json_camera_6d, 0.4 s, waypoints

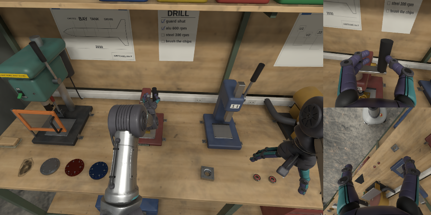R 247 139 362, 0 71 70, -66 -53 53, 83, tips 0 -50 96, 8 49 97, -8 49 97. L -48 -55 782, 0 -65 76, 100 0 0, 26, tips 0 20 96, 8 -18 97, -8 -18 97. Camera 814, 0 -71 -70
{"right": {"position": [0.247, 0.139, 0.362], "rotation": [-0.748, 0.467, -0.471, -0.664, -0.526, 0.532], "gripper": 0.083, "thumb": [0.000, -0.050, 0.096], "index": [0.008, 0.049, 0.097], "middle": [-0.008, 0.049, 0.097]}, "left": {"position": [-0.048, -0.055, 0.782], "rotation": [0.000, -0.756, -0.654, 1.000, 0.000, 0.000], "gripper": 0.026, "thumb": [0.000, 0.020, 0.096], "index": [0.008, -0.018, 0.097], "middle": [-0.008, -0.018, 0.097]}}

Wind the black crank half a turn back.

{"right": {"position": [0.247, 0.139, 0.361], "rotation": [-0.748, 0.468, -0.471, -0.664, -0.526, 0.532], "gripper": 0.083, "thumb": [0.000, -0.050, 0.096], "index": [0.008, 0.049, 0.097], "middle": [-0.008, 0.049, 0.097]}, "left": {"position": [-0.056, -0.087, 0.814], "rotation": [0.001, -0.756, -0.654, 1.000, 0.000, 0.001], "gripper": 0.025, "thumb": [0.000, 0.019, 0.096], "index": [0.008, -0.018, 0.097], "middle": [-0.008, -0.018, 0.097]}}
